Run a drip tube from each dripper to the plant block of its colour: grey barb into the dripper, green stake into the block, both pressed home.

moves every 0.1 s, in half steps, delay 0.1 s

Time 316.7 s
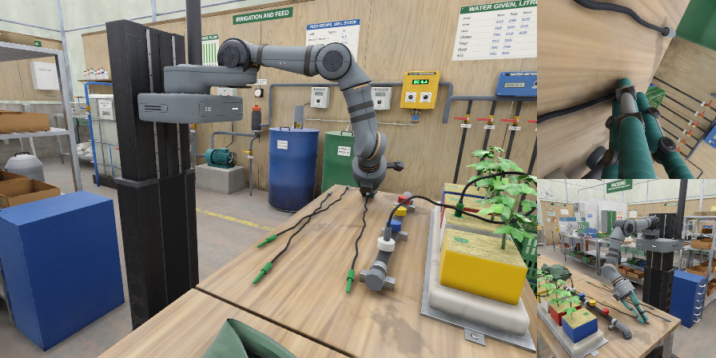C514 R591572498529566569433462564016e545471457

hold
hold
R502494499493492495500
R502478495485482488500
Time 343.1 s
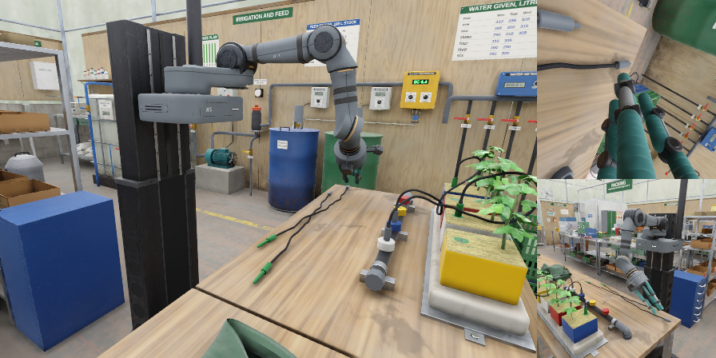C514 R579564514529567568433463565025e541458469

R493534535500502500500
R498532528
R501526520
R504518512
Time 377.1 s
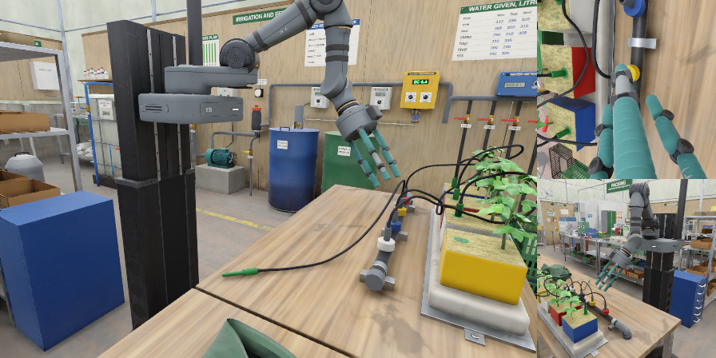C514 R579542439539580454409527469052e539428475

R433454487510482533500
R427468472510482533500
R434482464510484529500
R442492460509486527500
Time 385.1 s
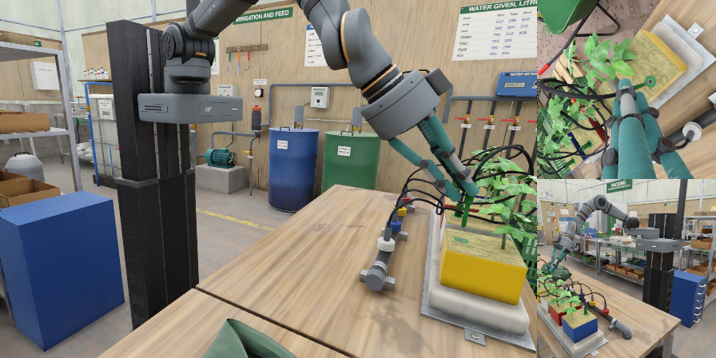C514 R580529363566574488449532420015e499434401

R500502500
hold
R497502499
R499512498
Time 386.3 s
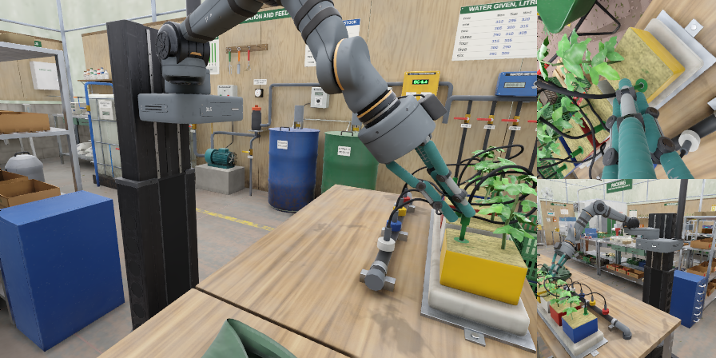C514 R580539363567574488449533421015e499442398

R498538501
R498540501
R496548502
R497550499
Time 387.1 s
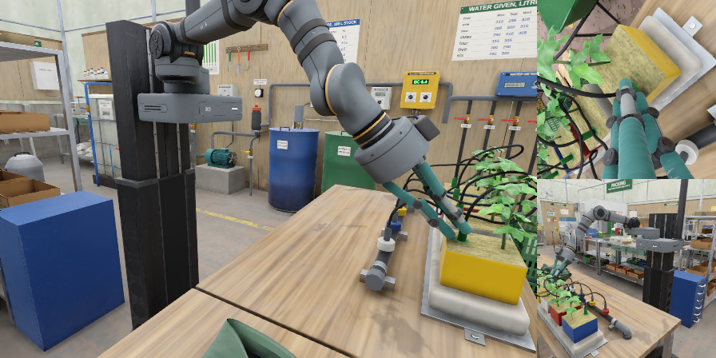C514 R580545363569571488450534420015e499450397

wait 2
R498520501
R497508499
R497502499
R499498498
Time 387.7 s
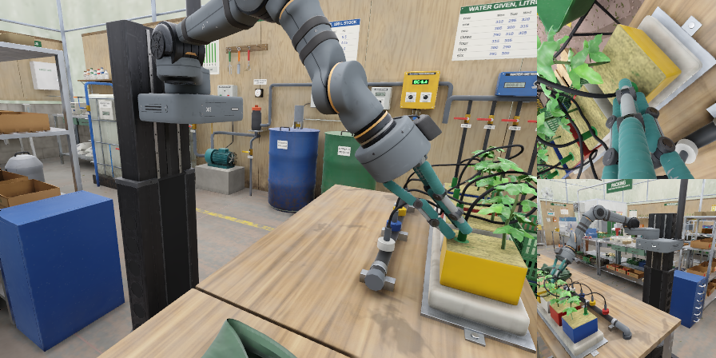C514 R580545363568573488450534420015e499449397

hold
R499498498500500500511
hold
hold
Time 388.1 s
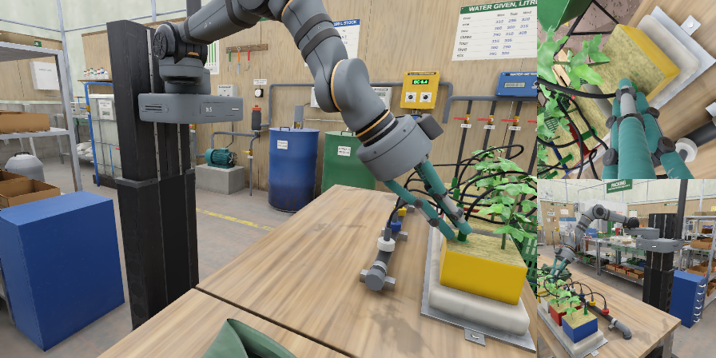C514 R580545363567573488449534421017e499448397

hold
R498500501501500502514
R490488503
R479474504500500500517
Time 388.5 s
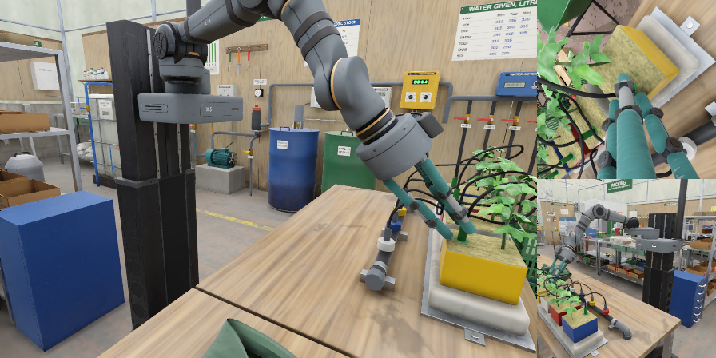C514 R580544362567574489449534421032e499448397

R471462506
R470462506
R479472506
R490486503
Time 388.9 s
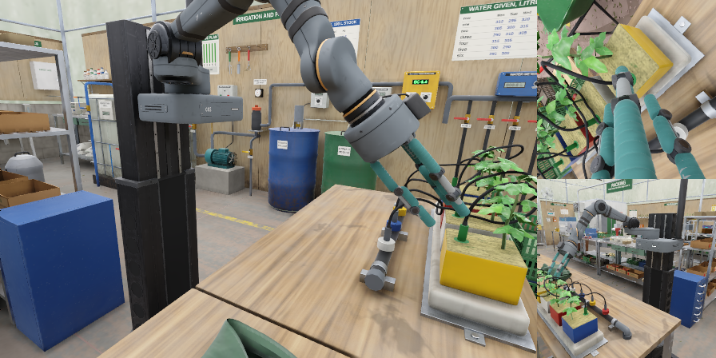C514 R574537363567573488449534421046e494440398

R496496502
hold
hold
hold
R487486502
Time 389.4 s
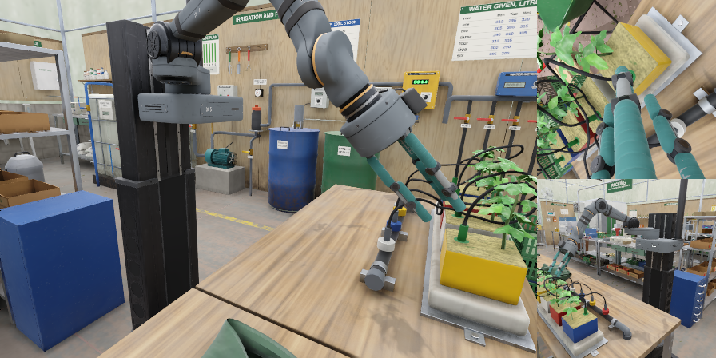C514 R573536364567573488449534421046e493438398

R473466505
R454440510
R442422518500500500500
R439414522
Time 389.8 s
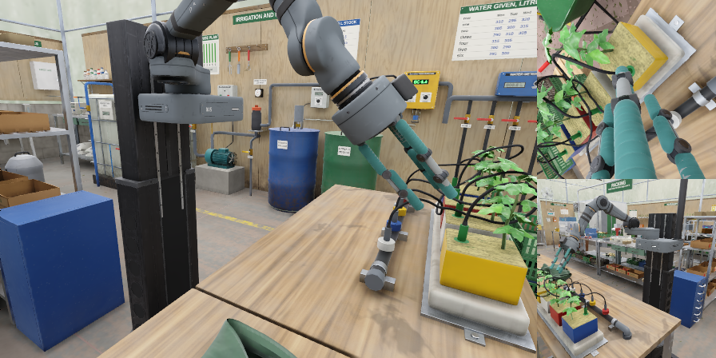C514 R568529365567573488449534421046e488431400

R446416523
R463438519
R480462513
R493484508
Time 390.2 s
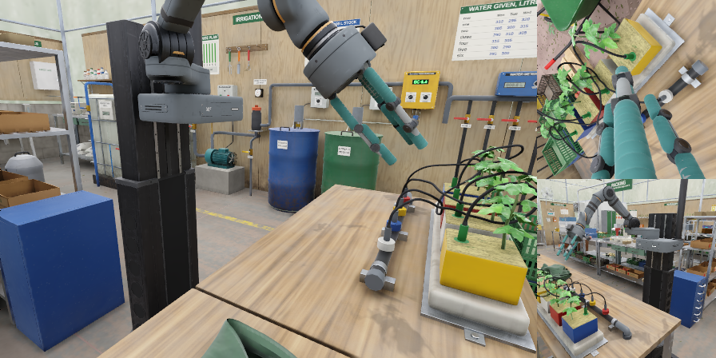C514 R556512369567573487449533421046e476416407

hold
R500502500
hold
hold
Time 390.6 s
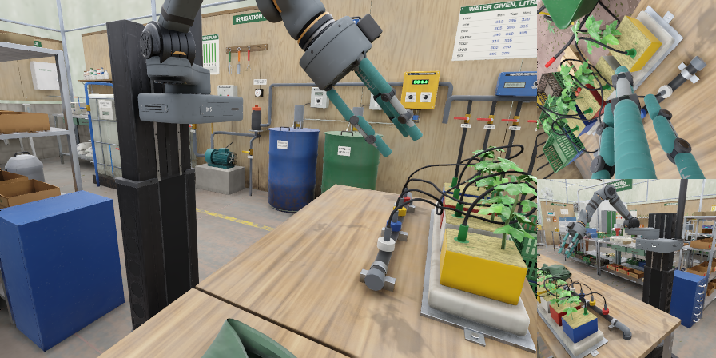C514 R555510370567573488449534421046e475414408

hold
hold
hold
hold
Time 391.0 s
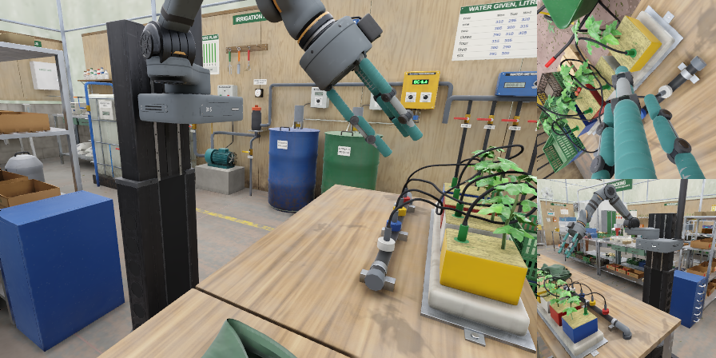C514 R556510370567573488449534421046e475414408

hold
hold
hold
hold
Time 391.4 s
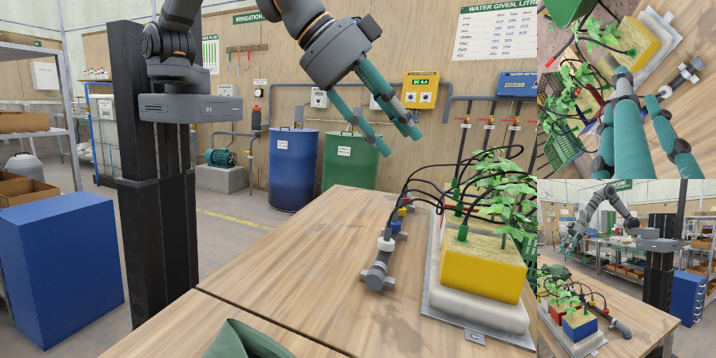C514 R556510370567573488449534421046e475414408

done
